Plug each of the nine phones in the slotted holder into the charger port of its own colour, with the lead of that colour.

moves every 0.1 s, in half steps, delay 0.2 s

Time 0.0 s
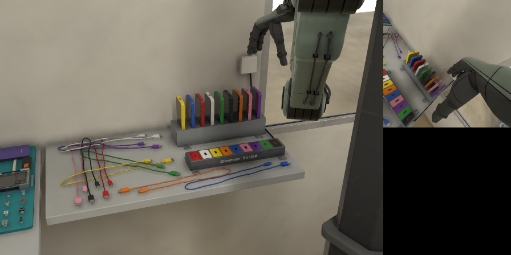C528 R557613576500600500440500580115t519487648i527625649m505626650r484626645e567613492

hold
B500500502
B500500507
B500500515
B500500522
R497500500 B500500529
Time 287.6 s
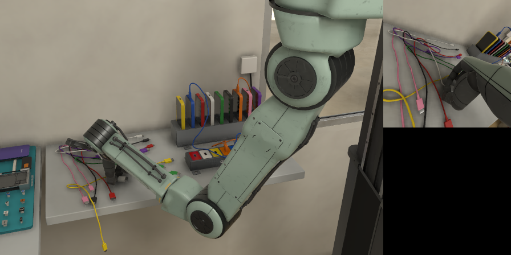C528 R442691519489599504534500594000t523549630i525563632m508555574r486552566e511656440

hold
R500500500t502517489i503483488
Rt502515490i503484489
hold
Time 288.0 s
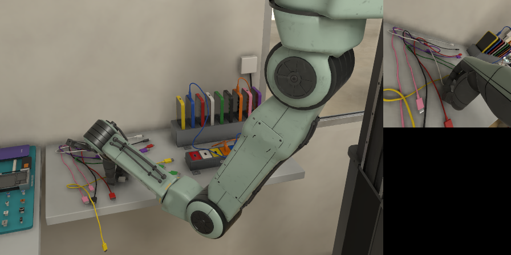C528 R442692519489599504534500594000t523549630i525563632m508554576r486552567e512656440

hold
hold
hold
R500500500500498500500
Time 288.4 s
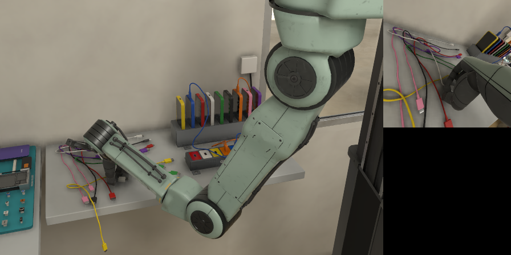C528 R442691519489599504534500594000t523548630i525563632m508554576r486552567e512656440

hold
hold
hold
hold
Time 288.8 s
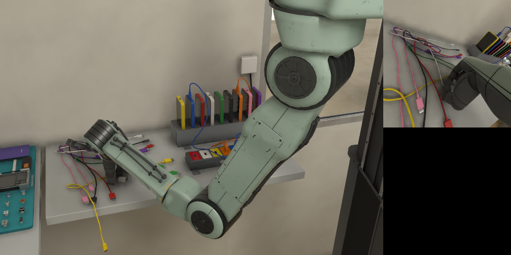C528 R442691519489599504533500594000t523548630i525563632m508554576r486552567e512656440

hold
hold
hold
hold
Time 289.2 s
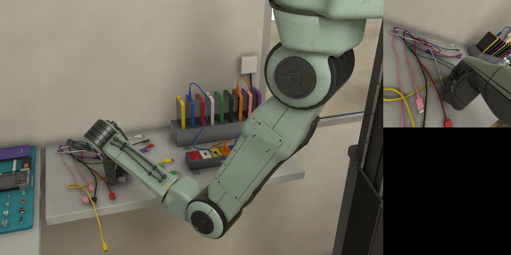C528 R442691519489599504533500594000t523548630i525563632m508554576r486552567e512656440

hold
hold
hold
hold
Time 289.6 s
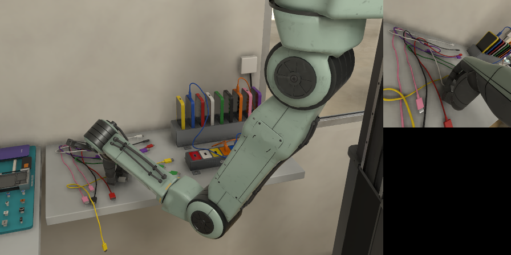C528 R442691519489599504533500594000t523548630i525563632m508554576r486552567e512656440

hold
hold
hold
hold
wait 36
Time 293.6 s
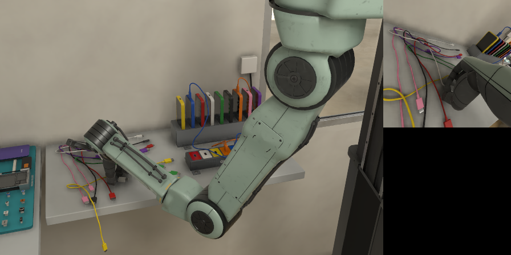C528 R442691519489599504533500594000t523548630i525563632m508554576r486552567e512656440

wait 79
R500500500500502500500t502514491i503486490r500499501
Rt500507494i501494494m500499505r500498505
Rt500496498i500505498m500499510r500497508
Rt500491499i499511499m500499512r500496509
R500498500t500490500i499511500r500498508
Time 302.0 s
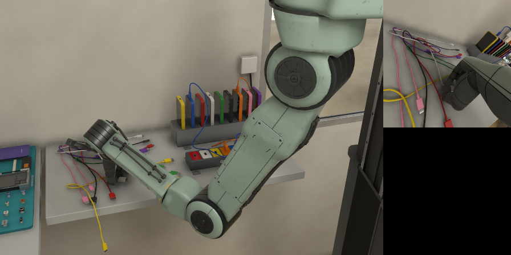C528 R442691519489599504534500594000t522548629i525563632m508554577r486551568e512656440

R500494500t500493501m499500505r500500506
R502484504500498500500i500502500r500501503
R506476514501494499500
R515468532500486497500i500499500
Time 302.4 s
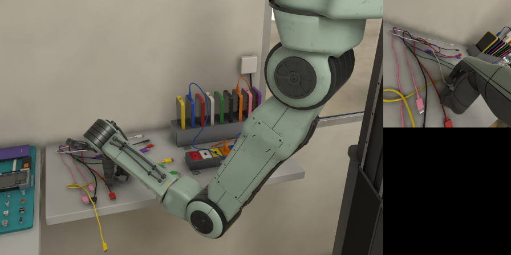C528 R442691519489599504534500594005t522539628i524574630m508553588r486548579e511656440

R526464549500480497500t500501500
R538464571501472496500
R546466589500466494500
R551474605500460494500
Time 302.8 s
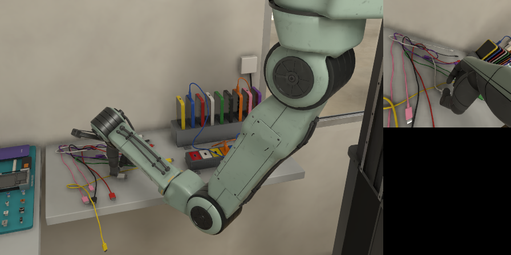C528 R446684526490599503524499597005t523538629i524574630m507552589r486549580e512655443

R555484610501458493500
R558490613501458493500
R556494609501460496500
R549500595501464496500
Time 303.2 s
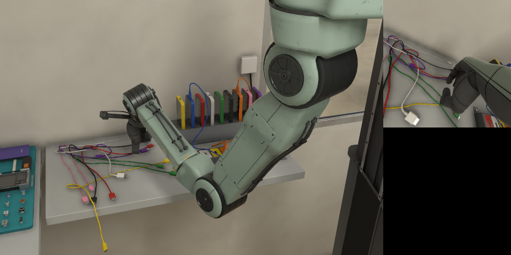C528 R457679548495600500495499600005t523539629i524574630m507552589r486549580e516652455

R540506578501470496500
R529512558503478497500
R519516536503486500500
R508516518
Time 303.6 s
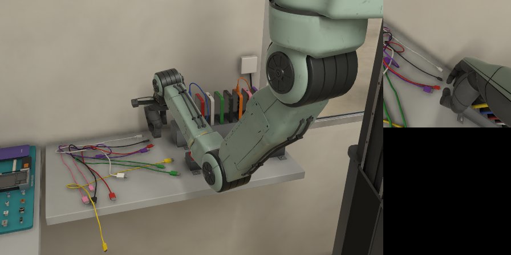C528 R468679569499600499467501594004t523539629i524574631m507552589r486549580e520646470

R502512504
R500508500501500499500
hold
R499500499
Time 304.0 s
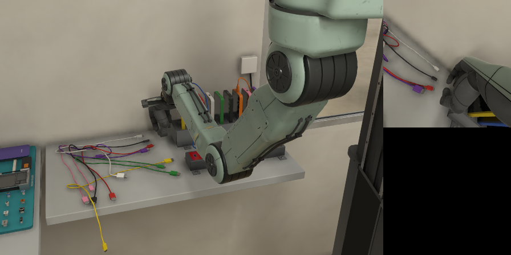C528 R471682575500600500461500592004t523539629i524574631m507552589r486549580e522644473

hold
hold
R494506495
R485514490
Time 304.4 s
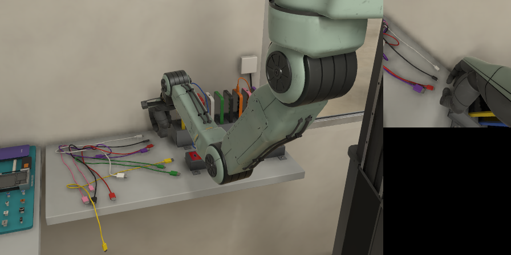C528 R471682575500600500461500592004t523539629i524574631m507552589r486549580e522644473

R476524482
R472530478
R478532480
R485530487
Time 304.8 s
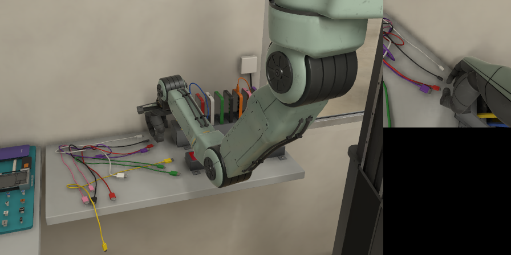C528 R467686572500600500461500592004t523539629i524574631m507552589r486549580e521645471

R494522495
R500514500
hold
hold
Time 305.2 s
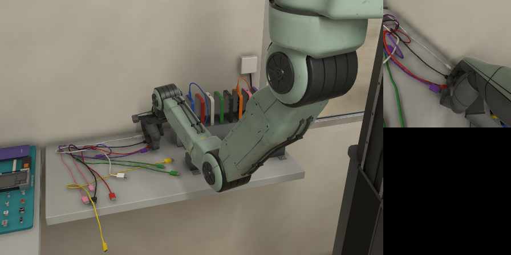C528 R464691570500600501461499592004t523539629i524573630m507552589r486549580e520647468

Ri499500501
Rt500504500i500497501
R501510499
Rt499504500i500497501
Rt500499500i500500501
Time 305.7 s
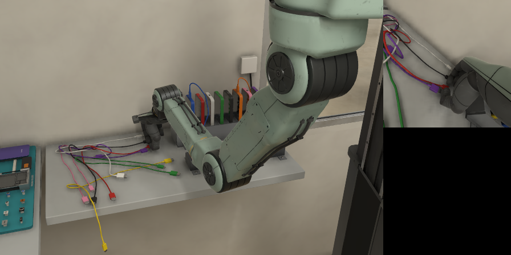C528 R464691570500600501461499592003t523540629i524572629m507552589r486549580e520647468

Rt500503498i500498499m500500499r500500499
Rt501507496i501494497m501500496r500500496
Rt502511495i502491496
Rt501510495m500500496r500500496
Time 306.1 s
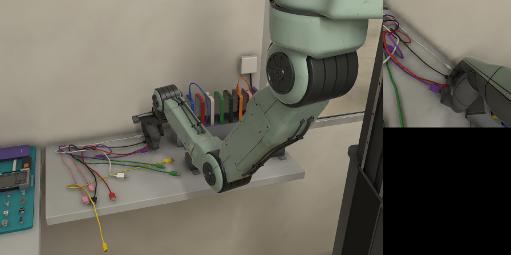C528 R464691570500600501461499592000t522542628i524570629m507552589r486549580e520647468

Rt501511495i502491496m500500496r500500497
Ri501490496m500500496r500500497
Rm500500496r500501497
Rm500500496r500501497
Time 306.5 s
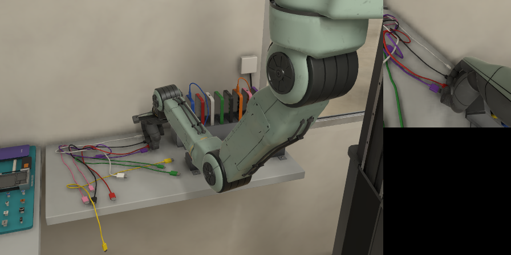C528 R464691570500600501461499592000t523543628i525569629m508553584r486549575e520647468

hold
Ri502490495m500500497r500501497
Rm500501497r500501497
R501508499
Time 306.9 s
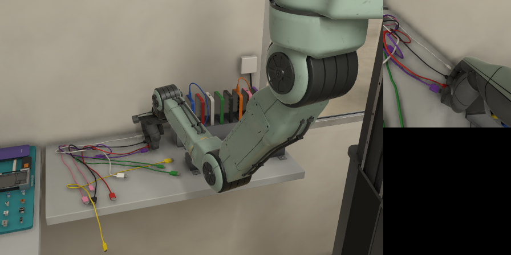C528 R464691570500600501461499592000t522543628i524569630m508553579r486550571e520647468

R501502499m500501498r500501498
R501494499
R501480499
R500468500
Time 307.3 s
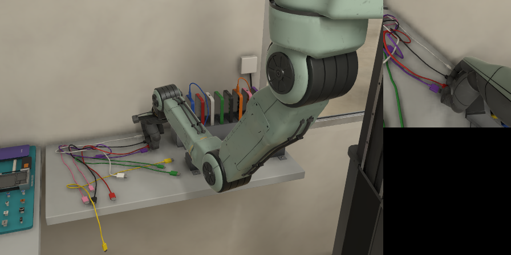C528 R464691570500600501461499592000t522543628i525569630m508554576r486551568e520647468

R500476500
R500492500
hold
hold
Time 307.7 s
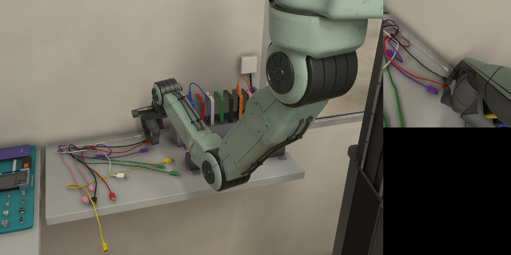C528 R464686569500600501461500592000t522543628i525569630m508554576r486551567e520646469

hold
hold
hold
hold
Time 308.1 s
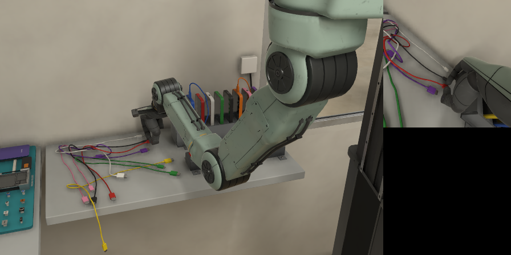C528 R464686570500600500461500592000t522543628i525569630m508554576r486551567e520646469

hold
hold
hold
hold
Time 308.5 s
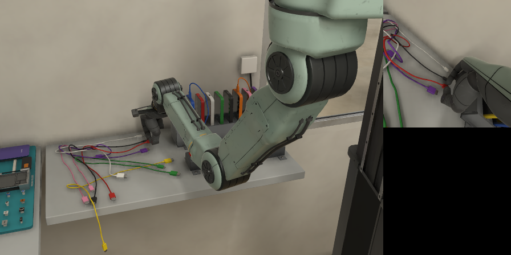C528 R464686570500600500461500592000t522543628i525569630m508554576r486551567e520646469

hold
hold
hold
hold
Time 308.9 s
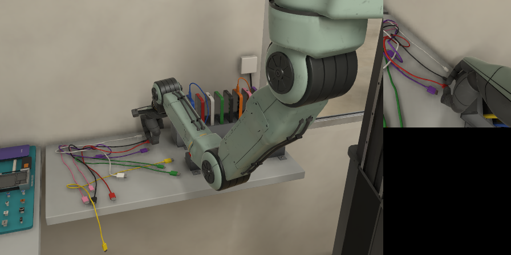C528 R464686570500600500461500592000t522543628i525569630m508554576r486551567e520646469

hold
hold
hold
hold
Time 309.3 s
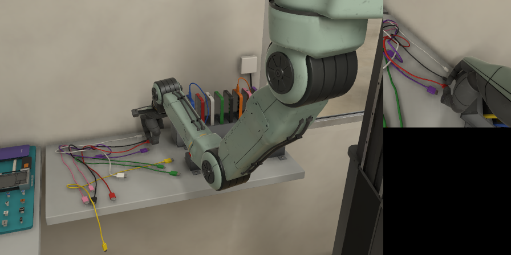C528 R464686569500600500461500592000t522543628i525569630m508554576r486551567e520646469

R497490500
R493478499499502501500
R489460498
R487444497499504501500
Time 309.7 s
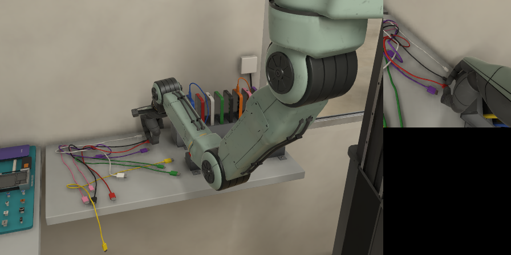C528 R464686570500600500461500592000t522543628i525569630m508554576r486551567e519646469

R483426495499506504500
R479416497499506504500
R477414499497506503500
R475416501497512503500
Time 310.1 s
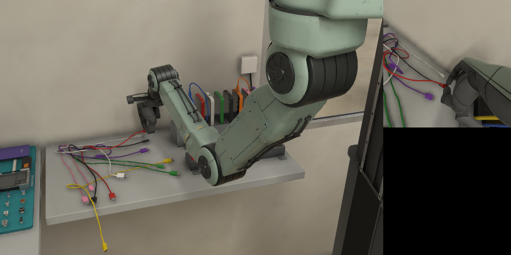C528 R461673569498600500464500593000t522543628i525569630m508554576r486551567e517644471

R475432510499520504500
R474450517499528504500
R480480522497532503500
R489510525499530501500
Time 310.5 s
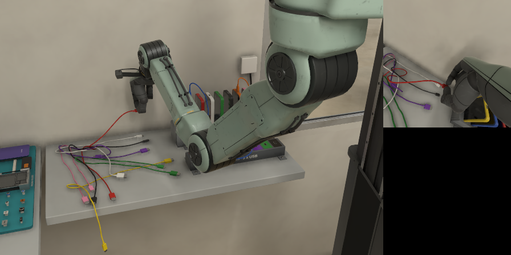C528 R455656570494600499474499596000t522543628i525569630m508554576r486551567e511637476

R503540521500522500500
R514560518501512499500
R523574510501502499500t502510495i502490494
R526576501501494499500
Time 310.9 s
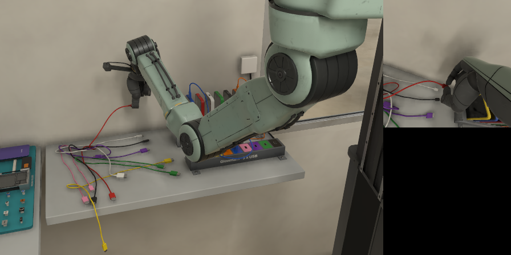C528 R453657575493600499495501600000t522543628i525569630m508554576r486551567e507633479

R521572495501488499500
R516564491501486499500
R515558486501486499500
R513552485501484501500
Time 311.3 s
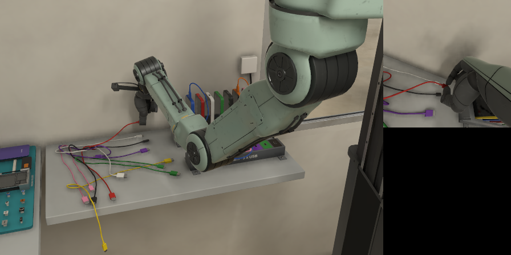C528 R458673576494600499492501600000t523543629i525569630m508554576r486551567e511638475

R510544485501484501500
R506538487500488500500
R504530490500492500500
R504522493500494500500
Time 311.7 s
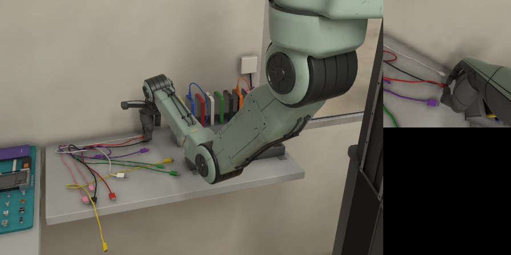C528 R461685572495600499480500598000t523543629i525569629m508554576r486551567e516643471

R503514497
R501506499
hold
R499502499500498500500
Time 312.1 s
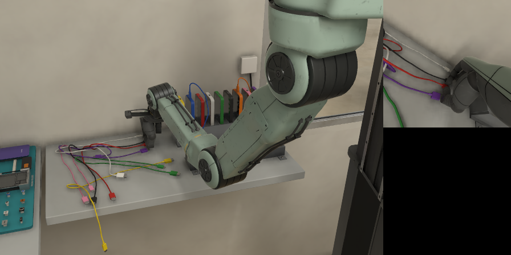C528 R461691571495600499475500597000t523543629i525569629m508554576r486551567e518645469

hold
hold
R503500500
R504500501
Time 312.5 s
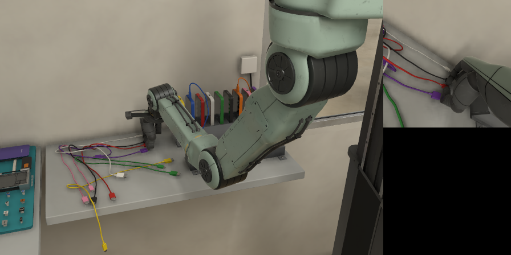C528 R461691571495600499475500597000t523542629i525568629m508554576r486551567e518645469

R507500504
R509500505
R509502505500500497500
R507502504
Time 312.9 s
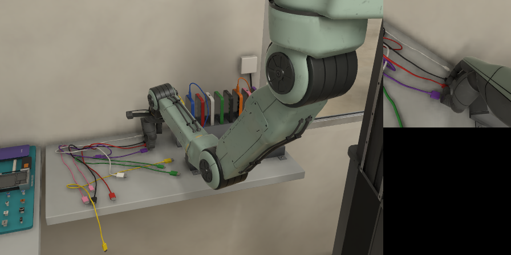C528 R462691571495600499475500597000t523542629i525568629m508554576r486551567e518645469

R507502504
hold
R503502503
hold
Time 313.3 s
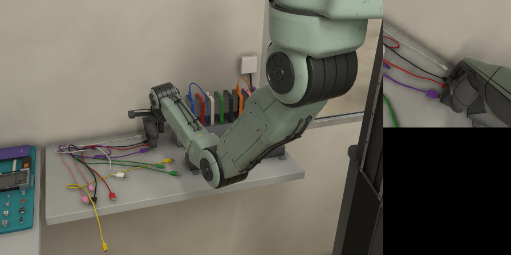C528 R464691572496600499475500597000t524542629i525568629m508554576r486551567e519645470

Rt501512494i501492497
hold
Rt501509495i501494497
Rt500503499i500498499
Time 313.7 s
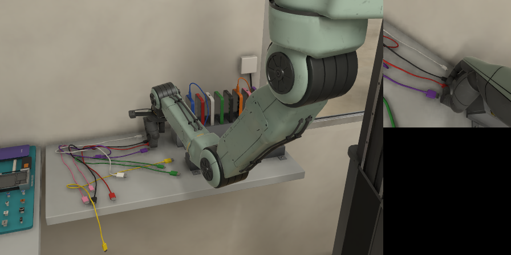C528 R464691572496600499475500597000t524542629i525568629m508554576r486551567e519645470

R500500500t500499500i500500499
Ri500501500
R500498500t500498500
R500496500i500502500
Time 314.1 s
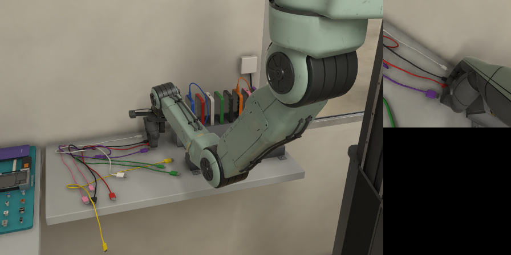C528 R464691572496600499475500597000t524542629i525568629m508554576r486551567e519645470

R499492499t500496500i500504500m500499502r500499502
R494484495t499495500i499506501m500499507r500498506
R487476488499500501500m500498509r500499506
R471468472499498504500t499498500i499504502m500499509r500499507
